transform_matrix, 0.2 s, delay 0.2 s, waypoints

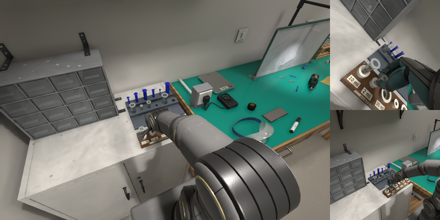R 414 12 60, 6 -5 -100, 100 -1 6, 7, tips 13 27 104, 20 46 105, 5 48 105. Base. Head -24 46. Camera 12 126 603, 63 -28 -72, -41 -91 0
matrix: 0.010 0.998 0.060 0.414 0.999 -0.007 -0.049 0.012 -0.048 0.061 -0.997 0.060; gripper: 0.007; thumb: 0.013 0.027 0.104; index: 0.020 0.046 0.105; middle: 0.005 0.048 0.105
base: 0.000 0.000 0.000
head: -0.420 0.803

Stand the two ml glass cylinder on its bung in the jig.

matrix: 0.010 0.998 0.056 0.414 0.998 -0.007 -0.056 0.012 -0.055 0.057 -0.997 0.060; gripper: 0.011; thumb: 0.013 0.025 0.104; index: 0.020 0.049 0.105; middle: 0.005 0.050 0.105
base: 0.001 0.000 0.000
head: -0.411 0.794
